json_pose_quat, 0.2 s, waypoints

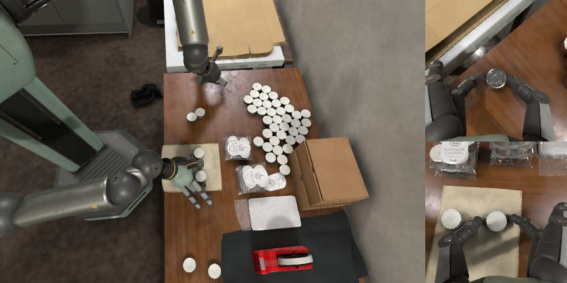R 577 228 771, 37 44 -82, 78 -63 2, 50, tips 0 -35 145, 23 100 132, 0 33 147, -23 100 132. L 365 585 768, 1 53 -85, 100 -2 0, 34, tips 0 27 145, 23 -93 136, 0 -25 146, -23 -94 136. Camera 713 79 1519, -22 33 -92, 78 63 4
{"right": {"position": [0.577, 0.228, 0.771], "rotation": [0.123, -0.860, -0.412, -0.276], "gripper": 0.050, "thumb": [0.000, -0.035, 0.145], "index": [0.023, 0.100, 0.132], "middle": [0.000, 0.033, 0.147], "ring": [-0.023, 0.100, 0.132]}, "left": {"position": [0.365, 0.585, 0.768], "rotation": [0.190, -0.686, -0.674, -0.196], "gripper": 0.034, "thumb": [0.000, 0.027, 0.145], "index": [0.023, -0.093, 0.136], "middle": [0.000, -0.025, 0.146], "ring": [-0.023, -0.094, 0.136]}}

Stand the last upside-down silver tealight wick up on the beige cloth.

{"right": {"gripper": 0.051, "index": [0.023, 0.103, 0.129], "ring": [-0.023, 0.103, 0.129]}, "left": {"position": [0.364, 0.585, 0.766], "rotation": [0.191, -0.687, -0.674, -0.193], "gripper": 0.019, "thumb": [0.000, 0.026, 0.145], "index": [0.023, -0.094, 0.136], "middle": [0.000, -0.021, 0.145], "ring": [-0.023, -0.097, 0.133]}}
